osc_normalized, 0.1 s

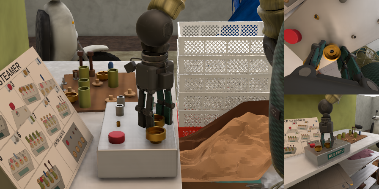R 537 44 106, 0 0 -100, -86 -51 0, 46. Camera 733 1112 581, -14 -92 -35, -99 16 -2

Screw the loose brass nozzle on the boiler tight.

[0.000, 0.000, 0.000, -0.001, -0.001, -0.005, 0.34]
